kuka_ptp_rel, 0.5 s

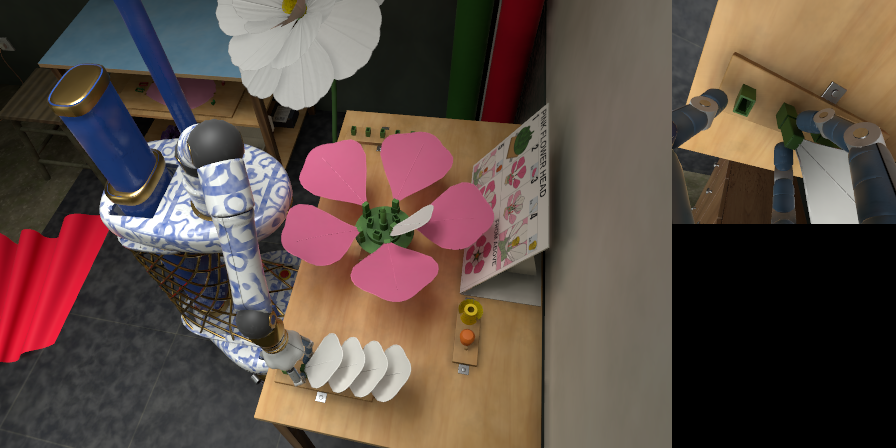R joints 41 42 -18 107 38 33 -86, 356 -375 820, 16 -1 -99, 99 -1 16, 52, tips 0 -60 146, 18 11 147, -18 10 147. Torso joints 524. Base. Camera 635 -702 1933, -21 53 -82, 97 21 -11

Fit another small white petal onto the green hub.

PTP_REL {A1 -0.03, A2 0.03, A3 -0.01, A4 -0.04, A5 -0.01, A6 0.01, A7 0.05}
GRIP(42.8)
SET_index({index_x -5.2, index_y -3.5, index_z -0.1})
SET_middle({middle_x 6.5, middle_y -3.4, middle_z -0.9})
